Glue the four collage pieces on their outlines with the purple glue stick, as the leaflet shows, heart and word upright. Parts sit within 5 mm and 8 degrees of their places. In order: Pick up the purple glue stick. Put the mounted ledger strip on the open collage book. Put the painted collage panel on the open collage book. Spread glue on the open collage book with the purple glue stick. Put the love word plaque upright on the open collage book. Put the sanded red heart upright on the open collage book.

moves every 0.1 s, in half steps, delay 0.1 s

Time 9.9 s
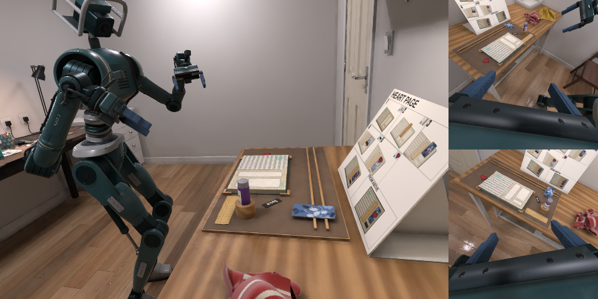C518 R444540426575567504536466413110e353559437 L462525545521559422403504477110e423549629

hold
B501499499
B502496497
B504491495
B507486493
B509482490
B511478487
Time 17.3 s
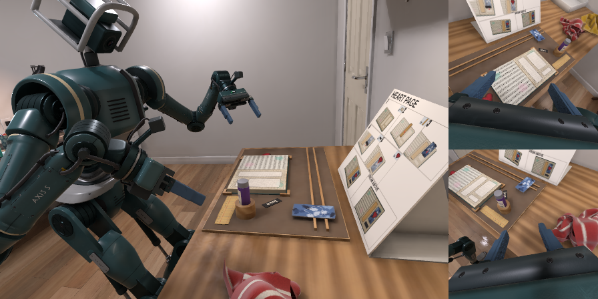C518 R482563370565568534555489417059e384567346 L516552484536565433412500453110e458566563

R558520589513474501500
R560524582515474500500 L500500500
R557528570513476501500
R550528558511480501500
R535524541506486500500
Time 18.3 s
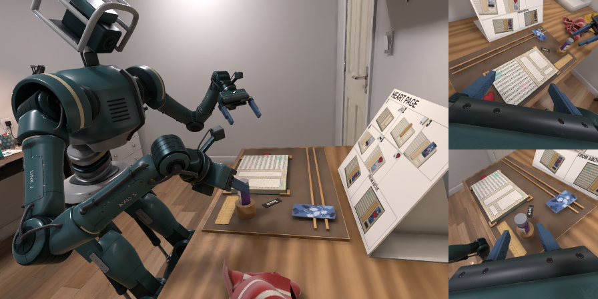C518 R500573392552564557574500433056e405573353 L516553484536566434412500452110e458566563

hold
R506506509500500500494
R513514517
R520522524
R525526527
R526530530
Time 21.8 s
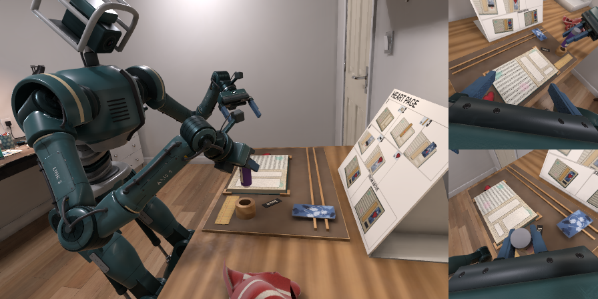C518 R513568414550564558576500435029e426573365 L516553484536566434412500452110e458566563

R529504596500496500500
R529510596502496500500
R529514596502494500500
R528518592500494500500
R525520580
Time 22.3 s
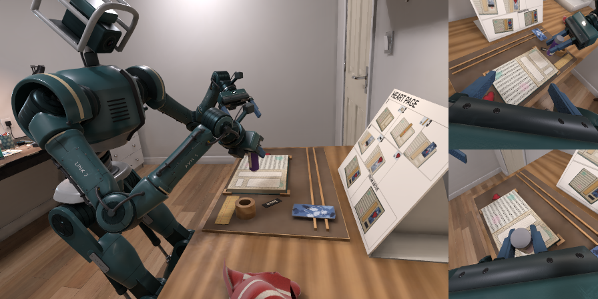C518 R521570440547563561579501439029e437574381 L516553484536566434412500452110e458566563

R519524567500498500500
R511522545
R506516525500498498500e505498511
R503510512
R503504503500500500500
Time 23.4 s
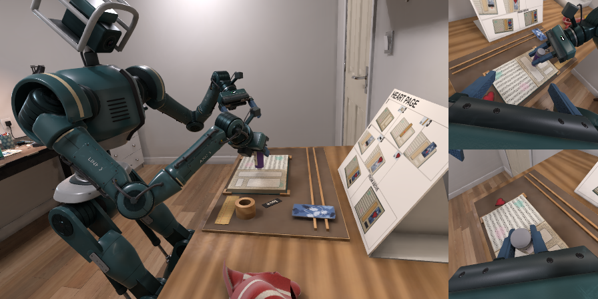C518 R525577453546564562580500440029e439575387 L516553484536566434412500452110e458566563

R498522499
R500514500
R504508499
R527504493
R556504486
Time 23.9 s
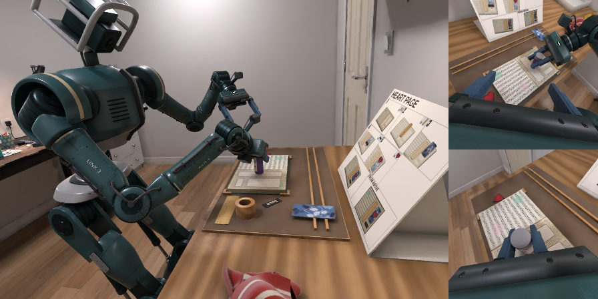C518 R525581453546563562580500440029e439575388 L516552484536566434412500452110e458566563

R570504482
R566504485
R546504503
R518504522
R478504528
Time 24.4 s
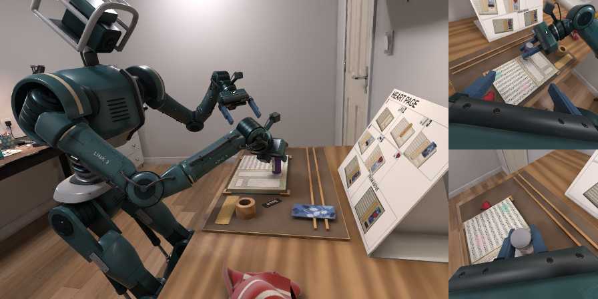C518 R540581451546564562580500440029e447568393 L516553484536566434412500452110e458566563

R448504524e470528489
R433504519e462534481
R428504518
R428504518
R431504520e458534505
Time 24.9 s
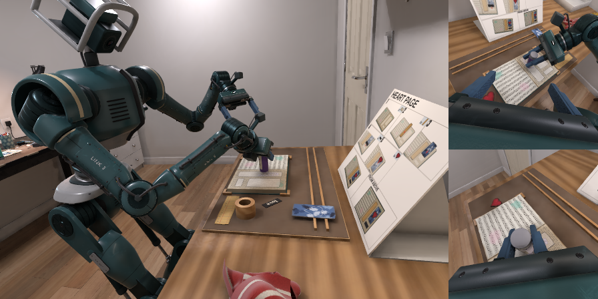C518 R525581457547563562580499440029e438577390 L516553484536566434412500452110e458566563

R431504520e451542527
R434504517e446544540
R453504495e455534534
R480504476e472518520
R518504473e502500508
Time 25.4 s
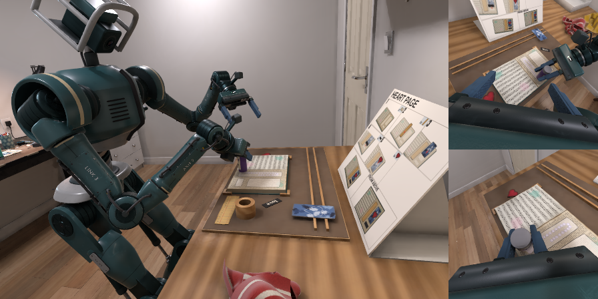C518 R510581459547563562580500440029e427585396 L516553484536566434412500452110e458566563

R548504477
R563504482
R562504482
R538504488
R516504496
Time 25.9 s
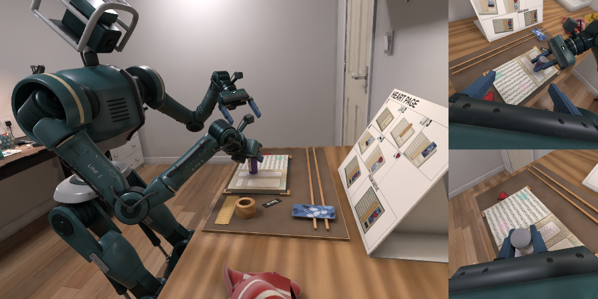C518 R522581454546564562580500440029e435581397 L516553484536566434412500452110e458566563

hold
hold
R499494496
R498484490
R491484471502500500500
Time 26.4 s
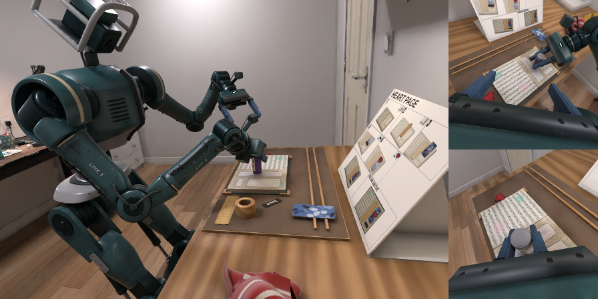C518 R523580453546564562580500440029e435580397 L516553484536566434412500452110e458566563

R482492455
R483506459501500498500
R490514476
R498514490
R503508497
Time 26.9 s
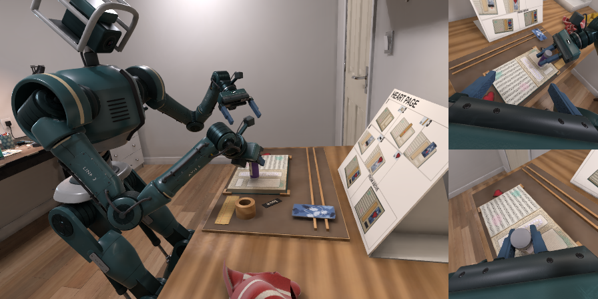C518 R520581445547562562580500440029e430582392 L516553484536566434412500452110e458566563

R521504495
R541504490
R552504487
R554504486500500500500
R552504487
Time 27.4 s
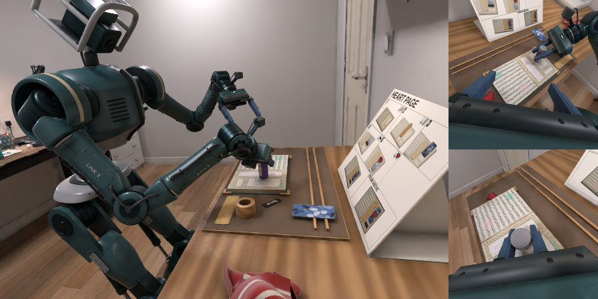C518 R530581442547562563580500440029e437578393 L516553484536566434412500452110e458566563

R547504484
R527504477
R504504466
R492504461
R487504464e485504473
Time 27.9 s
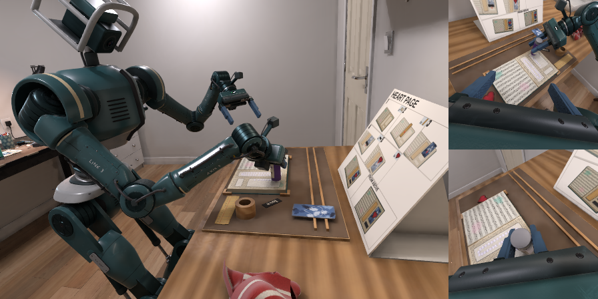C518 R535581435547562563580500440029e440575391 L516553484536566434412500452110e458566563

R470504481
R451504502
R440504515
R438504518500500502500
R438504516
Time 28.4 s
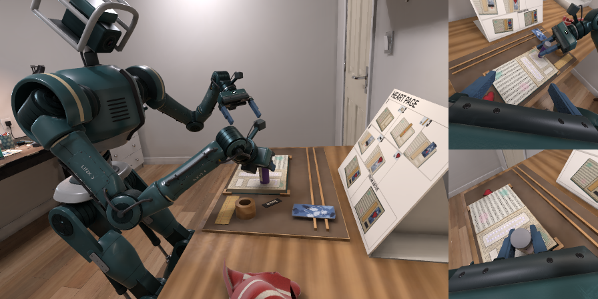C518 R523581435547562562580499440029e431581387 L516553484536566434412500452110e458566563

R445504518
R469504533
R500504541
R531504523
R552504495
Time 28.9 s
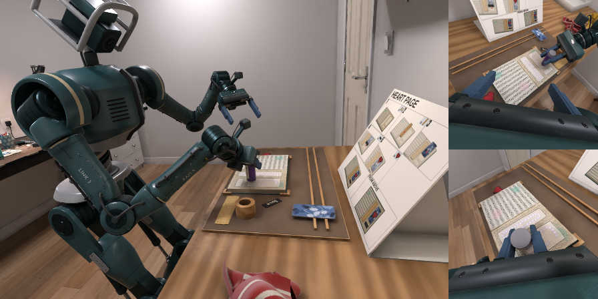C518 R519581442547562563580500440029e429583390 L516553484536566434412500452110e458566563

R561504478
R560504476
R538504486
R513504495
R502504500
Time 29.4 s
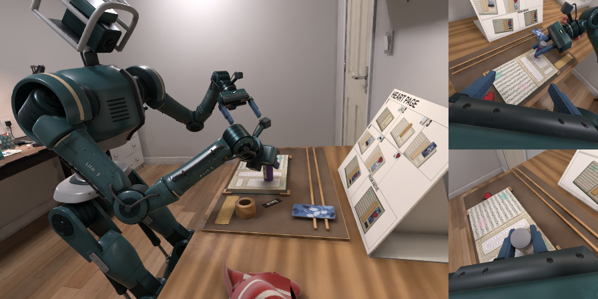C518 R530581437547562563580500440029e437577391 L516553484536566434412500452110e458566563

hold
L500500498500500500492
R501494498 L496504484498504500500
R500480492 L492508467498510500500
R499462480500504500500 L486512446500518500492
R499450463500508500500 L479516427500524500500
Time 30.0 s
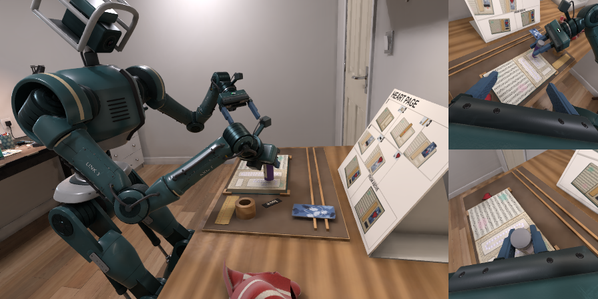C518 R530578436547562563580500440029e438576389 L515554479533565432410500456098e460567560

R497446439500510500500e505486464 L476522413498528500492e525520446
R496446420500514500500e501484454 L474526407498530500500e524524438
R495450408500516500500 L472530406498530500492e522522439
R494454404499516502500 L472534408498530500500e518520440
R494460403499518502500 L472538408498530499492
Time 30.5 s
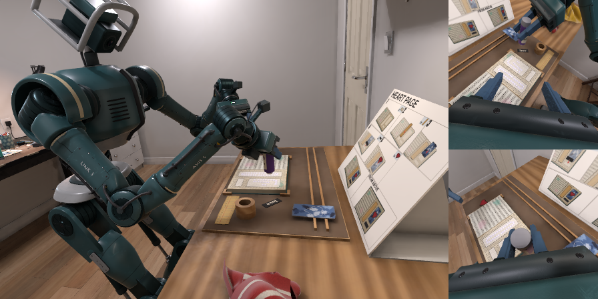C518 R529564417554562556572500430029e438572378 L508561455513565425402499482078e466572544

R495462400500518500500 L473540410498528499500
R494464396500518500500 L473542412498528500492
R494468396498520500500 L474544414498528500500
R495476400498520500500 L474548416498526500492
R495480406500516500500 L476550422498524500500e499512438
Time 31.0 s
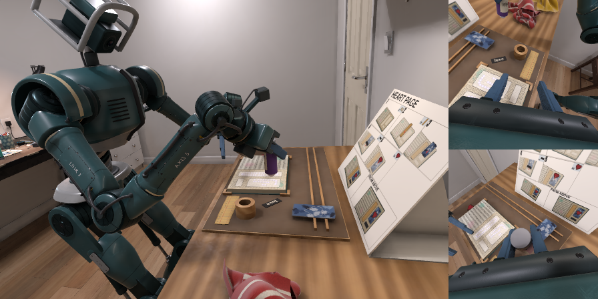C518 R527555390563563545558500419029e435568368 L501572431493564424400500509058e469575527

R495484423500514500500 L479548435498522500500
R496490443500510500500 L485544450498516500500
R498496468498506500500 L492532469498510500500
R500498485 L494524483
R501500496500502500500 L497514495500502498500
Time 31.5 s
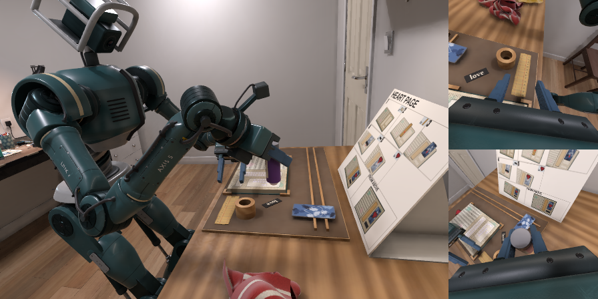C518 R526552374567564539551500414029e433566363 L497583417481563425403499524054e468577518

R500500500
hold
L500500500
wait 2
L498510486
L496520474
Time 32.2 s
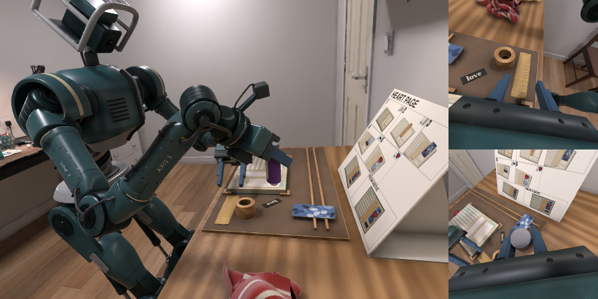C518 R526552374567563539550500413029e433566363 L496585417481563425403500525054e468577517

L493530471
L494538475
L496538484
L499530494
L500518498
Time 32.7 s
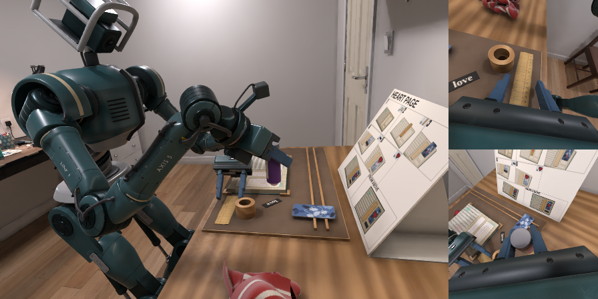C518 R526552374567563539550500413029e433566363 L495594411481563425403500525054e466579514

L500508500
L500504500500500502500
hold
hold
L498504500502500500492
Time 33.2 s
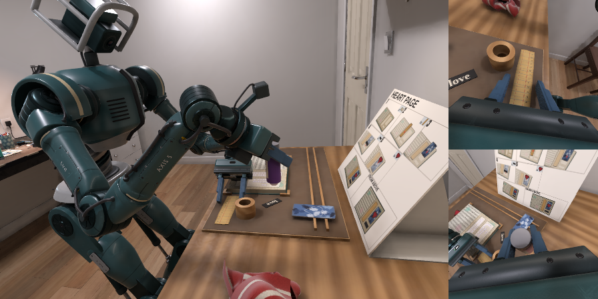C518 R526552374567563539550500413029e433566363 L495595411481563424403500525054e466579514

hold
L499504502502500501492
L500504502500500502492
L500504502500500500492
hold
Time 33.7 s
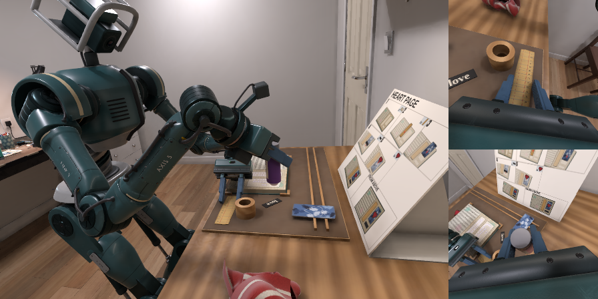C518 R526552374567563539550500413029e433566363 L495595411481563424403500524039e466579514

hold
L500504500502500501492
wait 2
L500492500
L500476502
L500454502500498500500e509492496
L503442503500496500500e511492495
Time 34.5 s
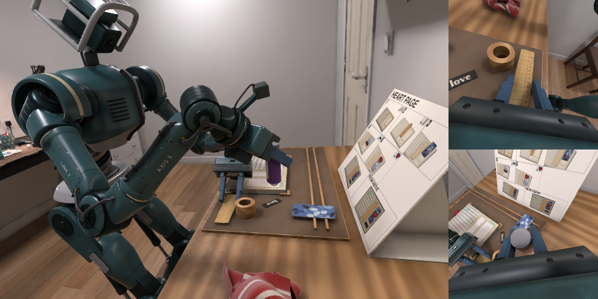C518 R526552373567563539550500413029e433566363 L495591411481563425403499524038e467578514

L506440509500490500500
L510446516500482500500
L512456524500472500500
L518464529500466500500
L519474532500464500500
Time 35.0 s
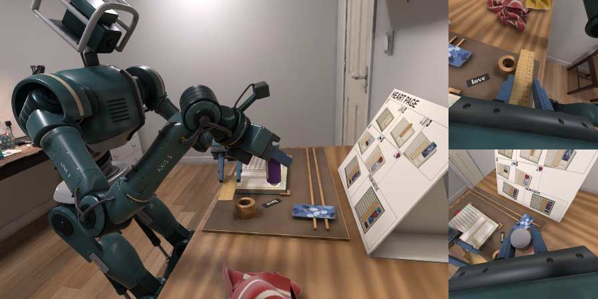C518 R526552374567563539550500413029e433566363 L497577415494563423400500507038e468578517

L519480534502462500500
L519484534502462500500
L519486534500462500500e478514512
L519490532500462500500
L517492533500462500500
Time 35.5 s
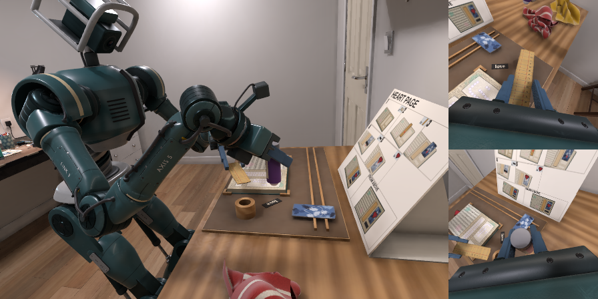C518 R526552374567563539550500413029e433566363 L502572424521563425404499473038e463581522

L517496535502462500500
L517496535502462500500
L517500533500462500500
L519502532500462500500
L519506534502462500500e493504504
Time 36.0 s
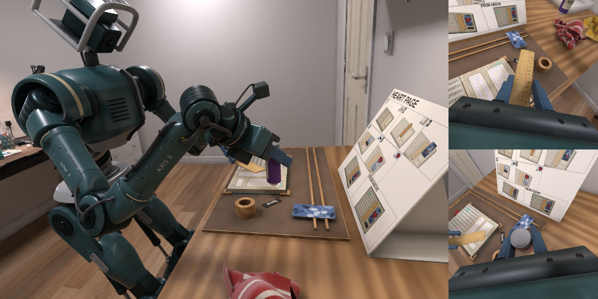C518 R526552374567563539550500413029e433566363 L507571433546563437419500441038e459584523

L516504531502462500500e544466543
L516506529500462500500e596414579
L516512531500464500500e611378579
L517516533500464502500e596374552
L515520535500462502500e574388524
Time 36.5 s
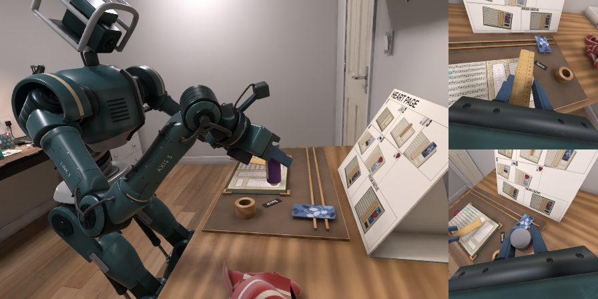C518 R526552374567563539550500413029e433566363 L511574442565563457444501417038e479562537

L515526533500462502500e557408504
L514530531500466502500e539432492
L512532524500474502500e524456488
L506532517500480500500e517468487
L502528510e512478489
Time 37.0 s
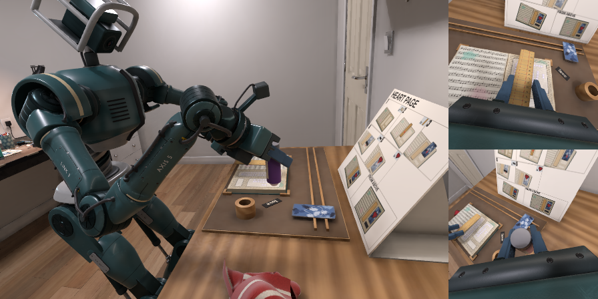C518 R526552374567563539550500413029e433566363 L516581450574563478472500404038e489545535

L500522502500496500500e507488494
L500514500e503492495
L500506500e503492495
hold
hold
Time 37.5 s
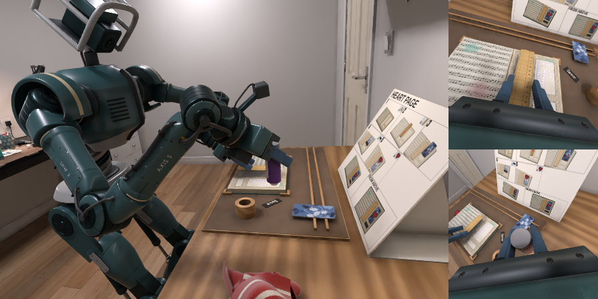C518 R526552374567563539550500413029e433566363 L516585451575563481475500403038e490543534

hold
L500506502
L503514503e504488499
L505522503e507482496
L502522500e508482492
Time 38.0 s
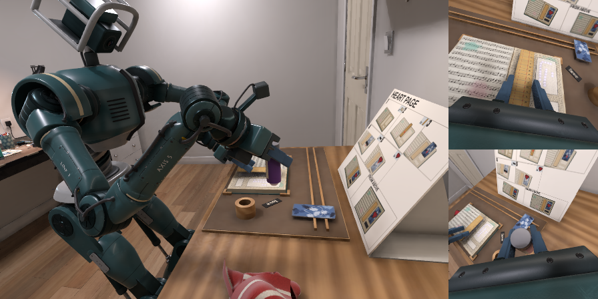C518 R526552374567563539550500413029e433566363 L517588451575563481475500403038e490541534

L500520500e506486492
L500514502e505486495
L500510502e503492495
L500506500500498500510e503496495
L500506500500498502506
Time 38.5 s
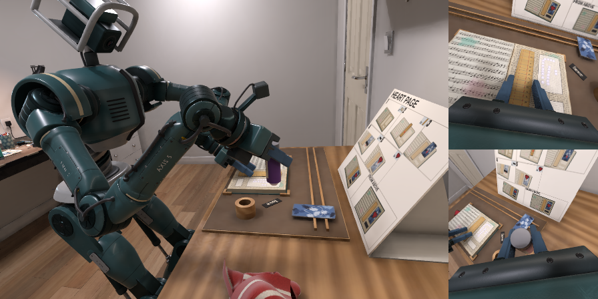C518 R526552374567563539550500413029e433566363 L517591452575563481475500403039e492538533

hold
hold
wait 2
L498496500
L498490500
L500486500
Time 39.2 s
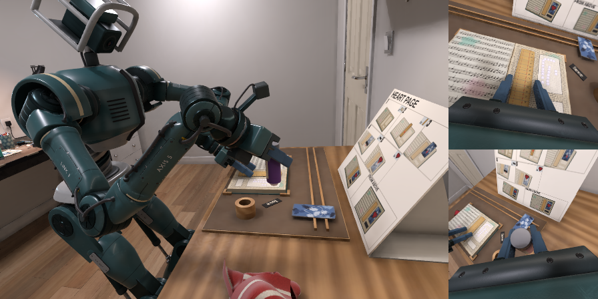C518 R526552374567563539550500413029e433566363 L517590452575563481476500403044e492537532

L500490500
L502494500
hold
hold
L500500500500500500492
hold
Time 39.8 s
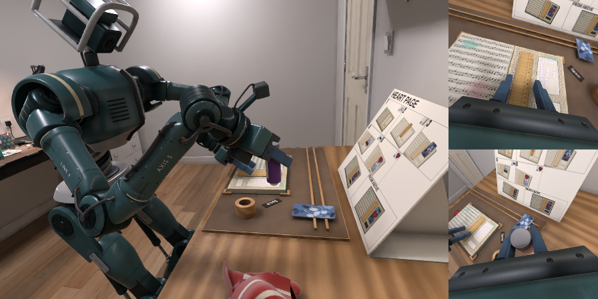C518 R526552374567563539550500413029e433566363 L517589451575564482476500403044e492537533

hold
L500500500500500500492
hold
L500500500500500500492
hold
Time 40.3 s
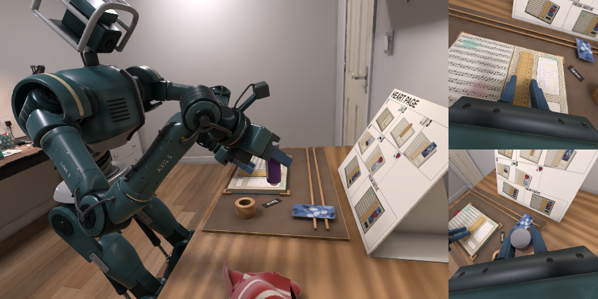C518 R526552374567563539550500413029e433566363 L517589451575564482476500403024e492537533

hold
L500502500
L500506500
L500512500
L500512500
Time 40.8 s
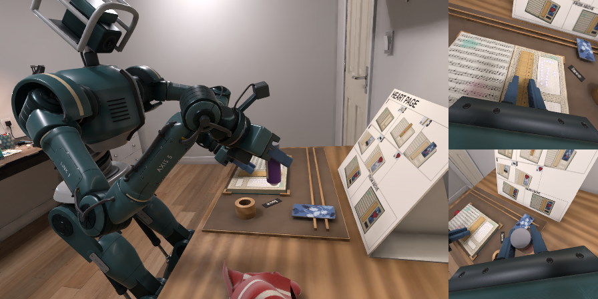C518 R526552374567563539550500413029e433566363 L517590451575564482476500403020e492537532

L498510500
L498506500
hold
hold
L500496498
L502482493
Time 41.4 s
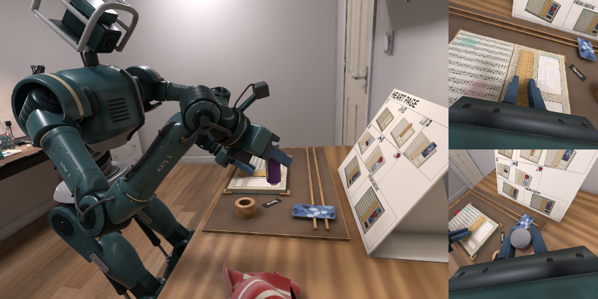C518 R526552374567563539550500413029e433566363 L517590451575563482476500403020e492538532

L509466477500502500500
L514460459500502498540
L523464436500502498540e513480445
L528470416498502500540e511484429
L534476405498504500538e506490418
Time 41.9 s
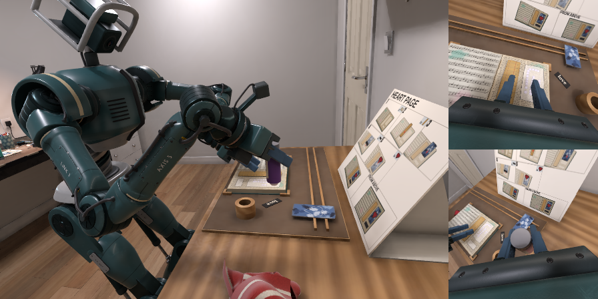C518 R526552374567563539550500413029e433566363 L522581438575563480474500403044e494534521

L535482400500504498500e501494413
L534488398e495494406
L534492397500504498500
L536498398
L533504403498504499500e477494409
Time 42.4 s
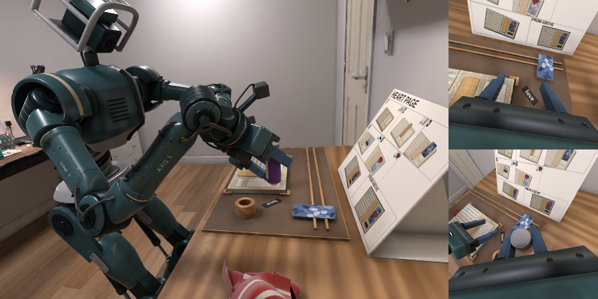C518 R526552374567563539550500413029e433566363 L531578411576562478472500404073e492533497

L527512413498504499500e473490418
L523516428500504498500e471496425
L517518452
L510518475
L504514491
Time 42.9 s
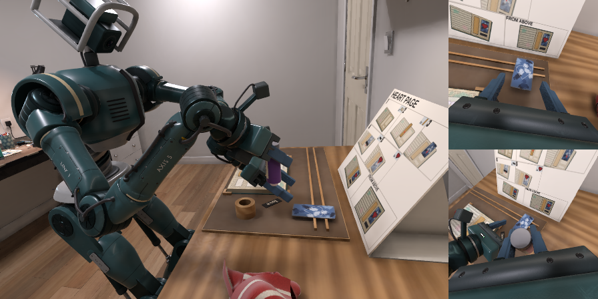C518 R526552373567563539550500413029e433566363 L537582394576561476470500405073e485532480

L501508498
hold
hold
L512512497
L523524494
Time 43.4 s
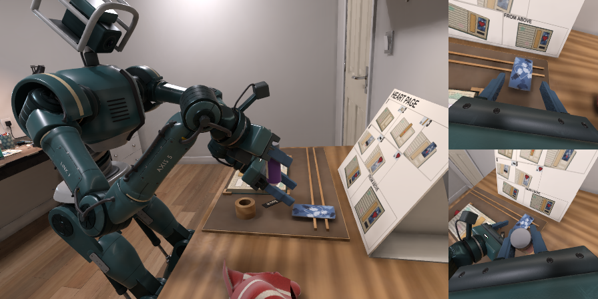C518 R526552374567563539550500413029e433566363 L538583394576561476470500405073e484533479

L527534491
L523540492500500498500
L514536497
L506528499
L502516500
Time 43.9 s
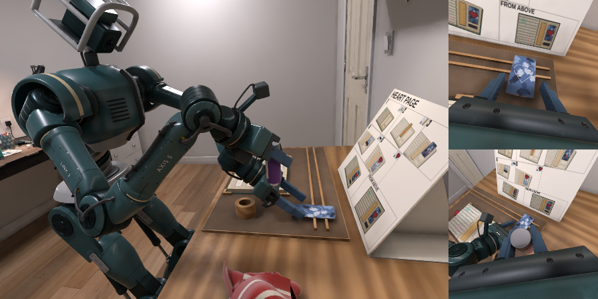C518 R526552374567563539550500413029e433566363 L543592392576560476470500405073e480539474

L500508500
L500502500
hold
L500500500500500500492
hold
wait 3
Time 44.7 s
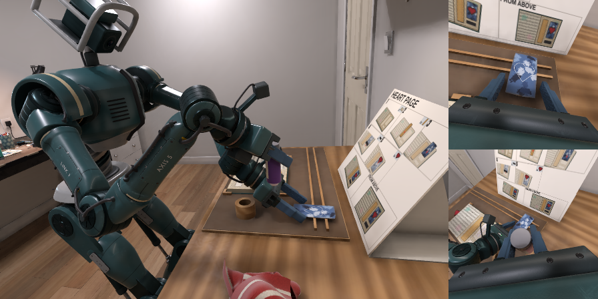C518 R526552374567563539550500413029e433566363 L543593392576560476470500405068e480539474

L500500500500500500492
hold
L500500500500500500492
hold
hold
